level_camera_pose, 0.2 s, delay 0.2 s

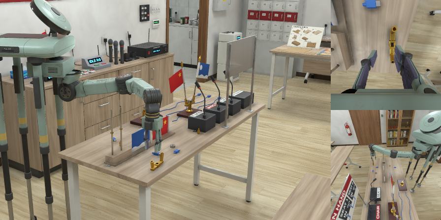R -52 747 1758, 0 100 0, 89 0 -46, 46. Base. Camera 1625, 0 31 95, 100 -1 0
R487687689500600500589500454046 B500500500

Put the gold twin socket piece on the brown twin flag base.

R492695688500600500590500456046
